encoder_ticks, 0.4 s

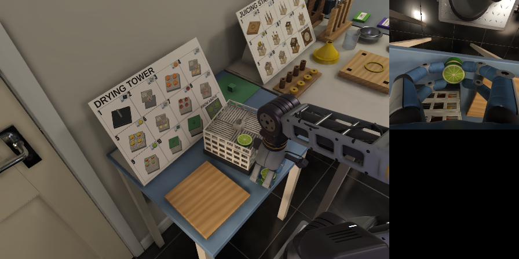R joints 10 -27 134 0 72 -109, 514 -36 830, 1 0 -100, -15 99 0, 29, tips 18 -24 130, 18 21 130, -18 22 130, -18 -23 131. Torso joints 79. Camera 301 393 1538, 52 -44 -73, -71 -70 -9
2159,1742,3575,2049,2870,811,29,18,-24,130,18,21,130,-18,22,130,-18,-23,131,79

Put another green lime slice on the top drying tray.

2159,1741,3438,2052,3012,812,13,18,-23,130,18,18,129,-18,18,129,-18,-18,129,79
